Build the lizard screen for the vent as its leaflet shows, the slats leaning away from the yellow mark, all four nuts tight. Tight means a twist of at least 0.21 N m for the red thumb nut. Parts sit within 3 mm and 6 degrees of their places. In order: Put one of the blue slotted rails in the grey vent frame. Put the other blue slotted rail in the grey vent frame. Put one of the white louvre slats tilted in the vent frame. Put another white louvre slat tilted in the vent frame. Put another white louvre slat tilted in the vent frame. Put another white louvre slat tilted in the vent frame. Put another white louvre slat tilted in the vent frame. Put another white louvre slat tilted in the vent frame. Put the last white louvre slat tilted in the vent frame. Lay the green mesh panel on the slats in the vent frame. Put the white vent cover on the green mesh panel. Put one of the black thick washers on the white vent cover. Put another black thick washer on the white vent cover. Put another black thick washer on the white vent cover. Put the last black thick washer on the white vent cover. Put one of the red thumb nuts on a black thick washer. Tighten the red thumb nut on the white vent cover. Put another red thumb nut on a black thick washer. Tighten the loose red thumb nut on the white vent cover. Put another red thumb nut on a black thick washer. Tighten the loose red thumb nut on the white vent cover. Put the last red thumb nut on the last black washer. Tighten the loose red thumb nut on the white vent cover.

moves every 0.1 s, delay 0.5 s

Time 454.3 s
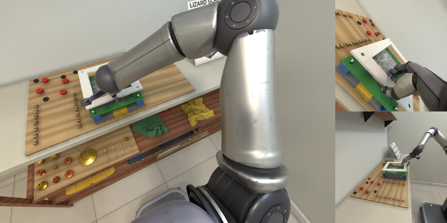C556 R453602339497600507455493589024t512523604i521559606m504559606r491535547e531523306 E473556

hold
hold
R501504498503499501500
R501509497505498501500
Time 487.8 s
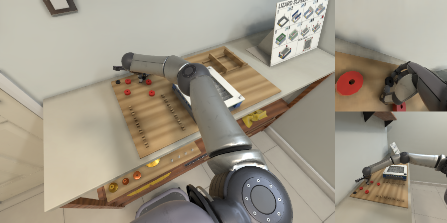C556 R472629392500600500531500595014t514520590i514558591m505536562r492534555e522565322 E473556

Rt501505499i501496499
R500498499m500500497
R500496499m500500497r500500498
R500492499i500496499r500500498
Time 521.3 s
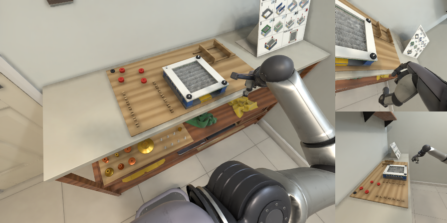C556 R579601346500600500541500591021t514516591i514563591m505537562r492534555e602590264 E473556

hold
B501499500
B504492500
B509480500
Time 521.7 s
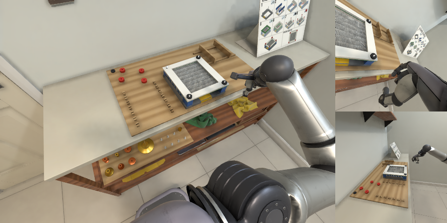C556 R579601346500600500541500591021t514516591i514563591m505537562r492534555e603590264 E473556

B514468500
B519457500
B522449500
B525444500
B526442500
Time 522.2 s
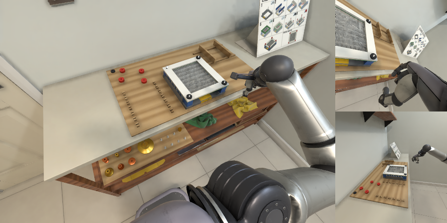C556 R579600346500600501541499591021t514516591i514563591m505537562r492534555e605590267 E473556

B526441500
B525444500
B522451500
B518459500
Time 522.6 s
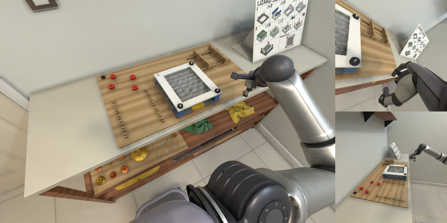C556 R579601346500600500541500591021t514516591i514563591m505537562r492534555e605590267 E473556

B514469501
B509482500
B503494500
hold
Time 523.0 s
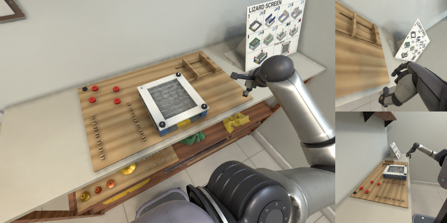C556 R579601346500600500541500591021t514516591i514563591m505537562r492534555e603590264 E473556

hold
hold
hold
hold
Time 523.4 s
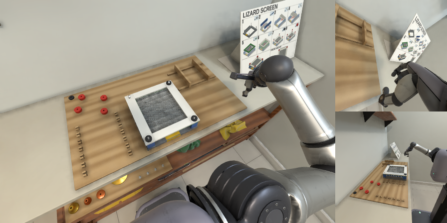C556 R578601346500600500541500591021t514516591i514563591m505537562r492534555e602589264 E473556

hold
hold
B497505500
B489517500
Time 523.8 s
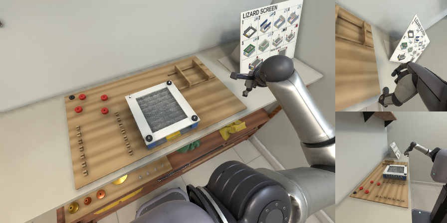C556 R579601346500600500541500591021t514516591i514563591m505537562r492534555e603590265 E473556

B481530500
B475538500
B475538500
B480531500
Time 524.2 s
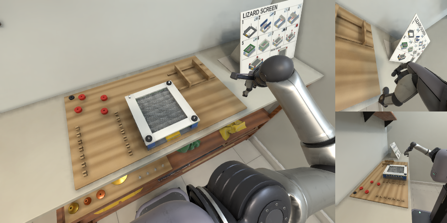C556 R579601346500600500541500591021t514516591i514563591m505537562r492534555e603590265 E473556

B489518500
hold
hold
hold
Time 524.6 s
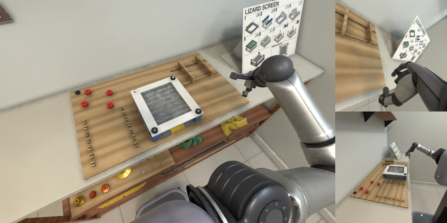C556 R579601346500600500541500591021t514516591i514563591m505537562r492534555e603589264 E473556

hold
hold
hold
hold
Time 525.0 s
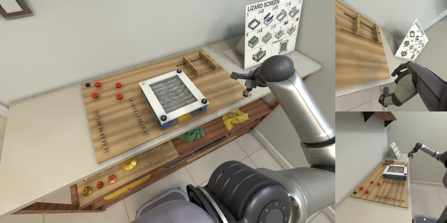C556 R579601346500600500541500591021t514516591i514563591m505537562r492534555e603590265 E473556

hold
B502504500
B505516500
B510531500
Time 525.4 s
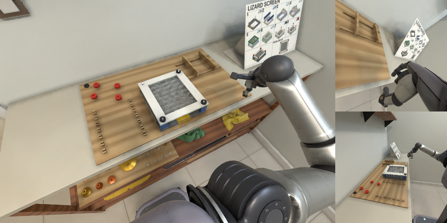C556 R579601346500600500541500591021t514516591i514563591m505537562r492534555e603590265 E473556

B515544500
B518552500
B518555500
B517552500
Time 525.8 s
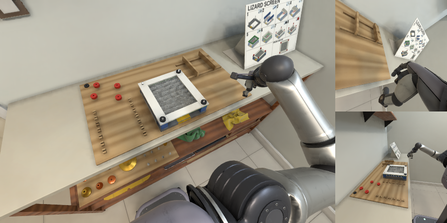C556 R579601346500600500541500591021t514516591i514563591m505537562r492534555e602590265 E473556

B515544500
B511532500
B506517500
hold
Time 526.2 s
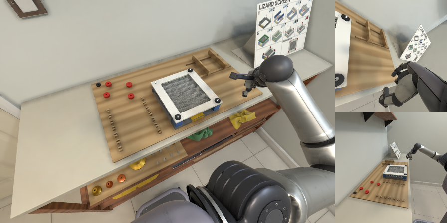C556 R578601346500600500541500591021t514516591i514563591m505537562r492534555e603589265 E473556

hold
hold
hold
hold
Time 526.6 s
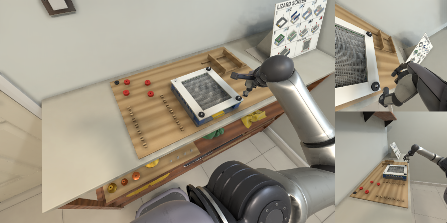C556 R580601346500600500541500591021t514516591i514563591m505537562r492534555e604590265 E473556

hold
hold
hold
hold
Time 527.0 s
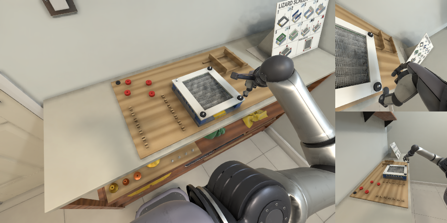C556 R579601346500600500541500591021t514516591i514563591m505537562r492534555e602590264 E473556

R497499500t500501500i500499500
R490499502
R481500505500499501500
R465500509501498502500
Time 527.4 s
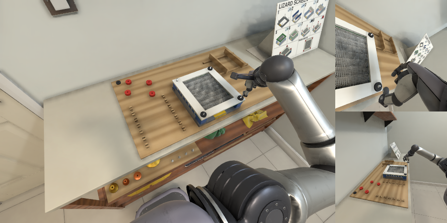C556 R579601346500600500541500591021t514516591i514563591m505537562r492534555e603590265 E473556

R452500513501498503500
R442500515501498503500
R438500516501498503500
R437500516501497503500
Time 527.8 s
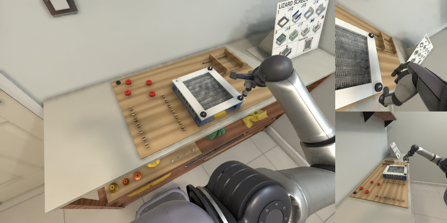C556 R578601346500600500541500591020t514517591i514562591m505537562r492534555e603589265 E473556

R437500516501497503500
R438500516501497503500
R438500516501498504500
R438500516501498504500
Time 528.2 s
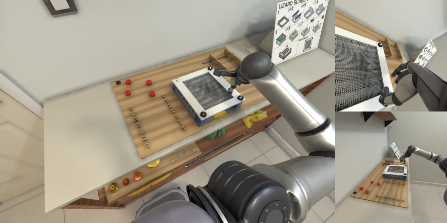C556 R563601350497600501539500592019t514517591i514562591m505537562r492534555e602584272 E473556

R437500516501498504500
R437500516502497503500
R437500516502497503500
R437500516502497503500
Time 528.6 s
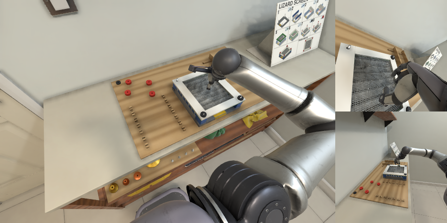C556 R544601356494600502536501593019t514517591i514562591m505537562r492534555e599573286 E473556

R437500516501497504500
R437500516501497504500
R437500515501497504500
R437500515502497504500e448491524
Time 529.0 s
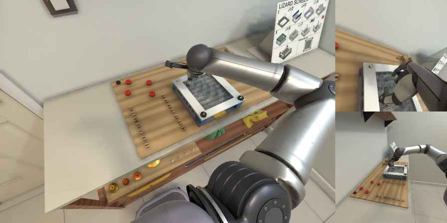C556 R524602361490600503534501594019t514517591i514562591m505537562r492534555e589560299 E473556

R438500515502497504500
R437500516
R438500516501498504500
R437500515502498504500
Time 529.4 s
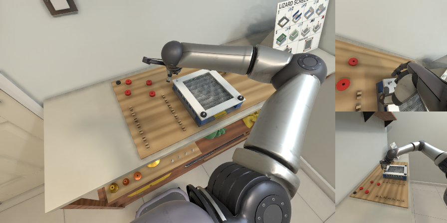C556 R505602366487599503531501595019t514517591i514562591m505537562r492534555e574551310 E473556

R438500515502497504500
R438500515502497504500e442509507
R438500515502497503500e442512503
R439502515502497503500e441516500
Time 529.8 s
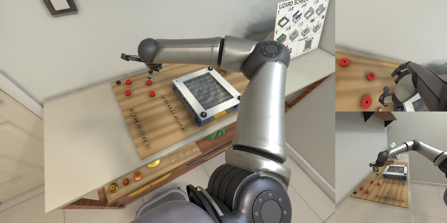C556 R485602372483598504529501596019t514517591i514562591m505537562r492534555e557548317 E473556

R442506514502498503500
R453516511501498503500
R465526508
R478534505501499502500
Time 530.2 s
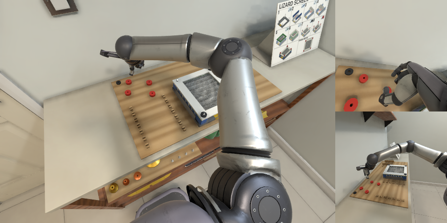C556 R465602377479598505526501597019t514517591i514562591m505537562r492534555e539548320 E473556

R487537503
R493533501
R495525500
R497515499
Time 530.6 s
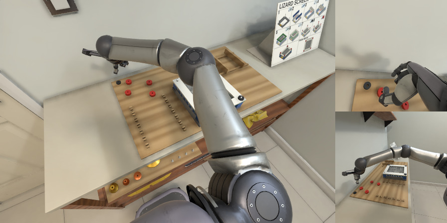C556 R448605382476597505524501597019t514517591i514562591m505537562r492534555e521553320 E473556

hold
hold
hold
hold
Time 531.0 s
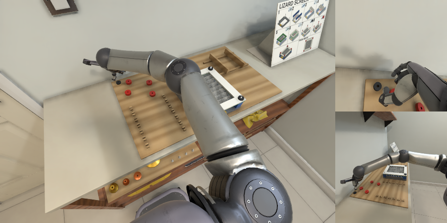C556 R443617383475597505523501597019t514517591i514562591m505537562r492534555e513561319 E473556

hold
hold
R501498498
hold
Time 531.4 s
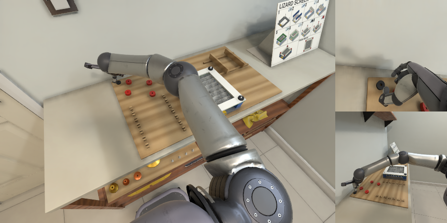C556 R443619383475597505523500597019t514517591i514562591m505537562r492534555e512562318 E473556

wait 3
R498508500
R496517501
R494524501e490519497
R494524500
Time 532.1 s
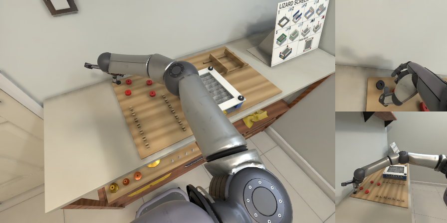C556 R443619383475597505523500597019t514517591i514562591m505537562r492534555e513562319 E473556

R495520500
R496514500
R498508499
hold
hold
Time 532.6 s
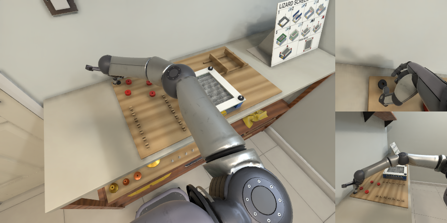C556 R442624383475597505523500597019t514517591i514562591m505537562r492534555e510566318 E473556

hold
Rt499500500
Rt500504500i501495500
hold
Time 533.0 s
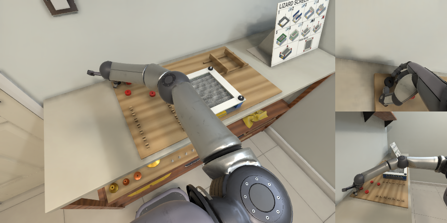C556 R441629384475597505523501597019t514517591i514562591m505537562r492534555e508569317 E473556

Rt500504500i500495500
Rt500503500i500495500
Ri500495500
Rt500502500i501495500
Rt500499500i500499500
Rt500502499i501498499m500500499r500500499
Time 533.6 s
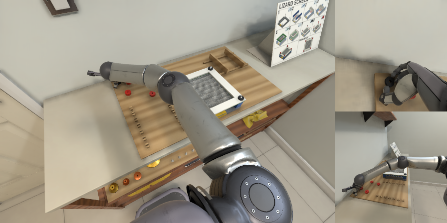C556 R441629384475597505523500597014t514520590i515558591m505537562r492534555e508569317 E473556

R499500499t500503499m500500497r500500497
Rt500505499i500496499
R499499499m500500497
R499497499t500502500m500500497r500500498
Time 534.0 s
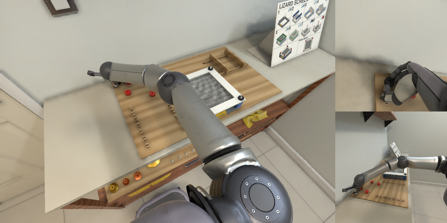C556 R441629384475597505523500597011t514522591i515553592m505537562r492534555e508569317 E473556

R500493499i501497499
R500488499t500501499r500501498
R501477499
R503465499
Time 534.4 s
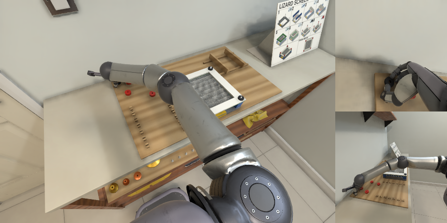C556 R441629384475597506523500597010t514523590i515554592m505537559r492534553e508569317 E473556

R506456498500501500500
R508449498e515474503
R515452496500503500500
R527458494500505500500
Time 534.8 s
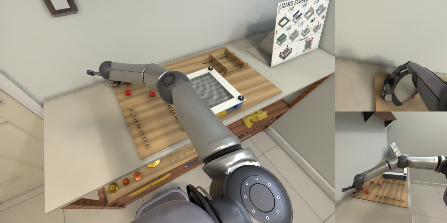C556 R441628384475597505523500597010t514523591i515554592m505537557r492534551e509568317 E473556

R539470492500507500500
R550482490500509500500
R555492489500510500500e552484505
R558497488500510499500e553489503
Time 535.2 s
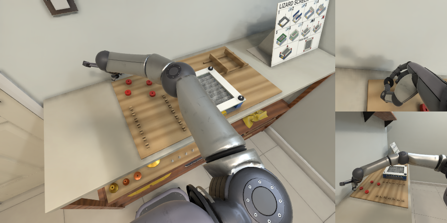C556 R443614384475597506524500597009t515523591i515553592m505537557r492535550e513559318 E473556

R558499488500510499500t500502499i500496498e552494501
R558499488500510500500
R559499488499511500500t500503499m500500499r500501499
R559499489499511500500i501495498m500501498
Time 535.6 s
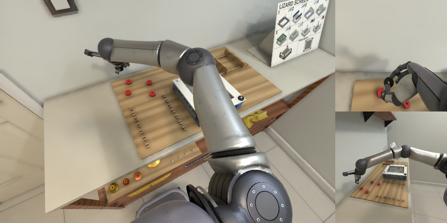C556 R455605382475597508531500595009t515523591i515553592m505537557r492535550e527551320 E473556

R559499489499511499500r500501498
R558499489500510499500
R558499488500510499500m500500499
R558500488500510500500e547507484
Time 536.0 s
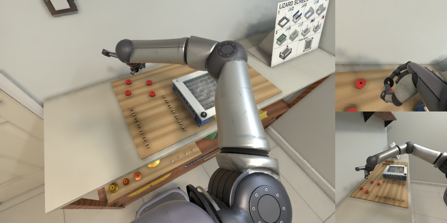C556 R471605379476597511540500592009t515523591i515553592m505537557r492535550e540550321 E473556

R555502489500510500500e543511484
R550505490500510500500
R539508492500508500500
R526509494
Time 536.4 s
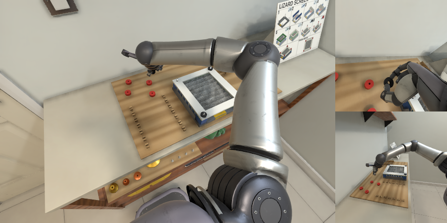C556 R492605375478597513552500586010t515523591i515553592m505538555r492536548e559549317 E473556

R515508496t500502499i500497499
R507505497499501499500m500500502r500499501
Rr500499502
R500500499
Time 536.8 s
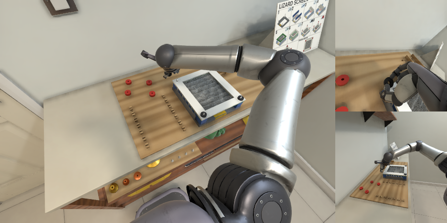C556 R507605373479597516560500580010t515523591i515553592m505537554r492536548e569551313 E473556

Rm500499501
hold
hold
hold
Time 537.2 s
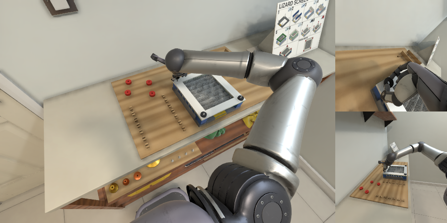C556 R515608371480597516563500578010t515523591i515553592m505537555r492535549e575553310 E473556

hold
R499500500
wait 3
R499502499
R499504500
R499506500
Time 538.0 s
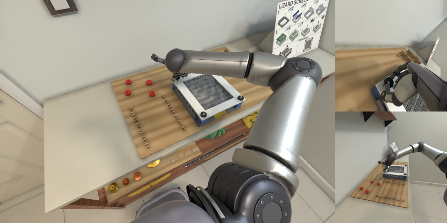C556 R515608372480597516563500577009t515523591i515553592m505536557r492535550e574553310 E473556

R499505500
hold
R500502499
hold
R499500499
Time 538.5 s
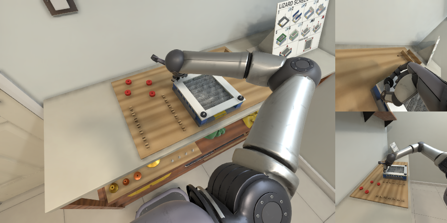C556 R515609372480597516563500577009t515523591i515553592m505536557r492535550e574553311 E473556

hold
R499499499
hold
R499503499
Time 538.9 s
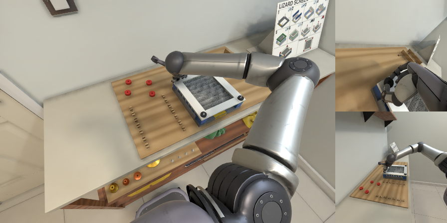C556 R515610372480597516563500577009t515523591i515553592m505536557r492535550e574554311 E473556

R499506499
R499507499
hold
hold
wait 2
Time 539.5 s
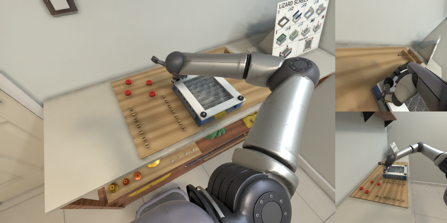C556 R515611372480597516563500577009t515523591i515553592m505536557r492535550e574554311 E473556

R499499499t500501499i500498499
Rt500500501i500499500
Rt500498500i500502500
Rt500496501i500503500
